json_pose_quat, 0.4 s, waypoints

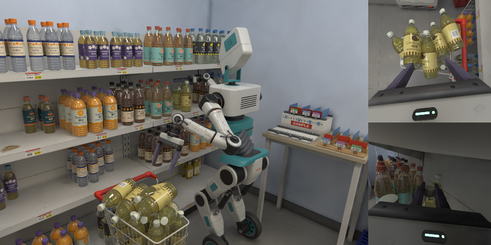R 690 -66 1144, 56 83 -10, 83 -56 0, 30. L 36 591 816, 2 40 -92, 98 17 10, 106. Base. Camera -948 1375 1423, 70 -66 -28, -68 -73 3
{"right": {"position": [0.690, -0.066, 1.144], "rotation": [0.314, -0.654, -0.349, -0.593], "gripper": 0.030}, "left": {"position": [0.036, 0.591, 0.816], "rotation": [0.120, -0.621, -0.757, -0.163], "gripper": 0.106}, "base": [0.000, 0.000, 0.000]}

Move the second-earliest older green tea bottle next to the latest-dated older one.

{"right": {"position": [0.688, -0.065, 1.136], "rotation": [0.316, -0.652, -0.349, -0.594], "gripper": 0.060}, "left": {"position": [0.036, 0.591, 0.817]}}
